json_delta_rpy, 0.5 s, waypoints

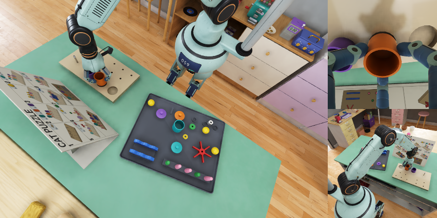R 473 -281 70, 0 0 -100, 61 79 0, 44, tips 0 -30 146, 27 15 146, -25 15 146. Base. Camera 697 154 688, -41 -13 -90, -57 81 14

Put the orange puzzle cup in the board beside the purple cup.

{"arm": {"position": {"x": 0.7, "y": -0.6, "z": -4.2}, "rotation": {"roll": 0.0, "pitch": 0.4, "yaw": 0.0}, "grip": 0.20, "thumb": {"thumb_x": 0.0, "thumb_y": 12.8, "thumb_z": -4.3}, "index": {"index_x": -16.0, "index_y": -9.0, "index_z": -6.2}, "middle": {"middle_x": 15.7, "middle_y": -8.3, "middle_z": -6.0}}}
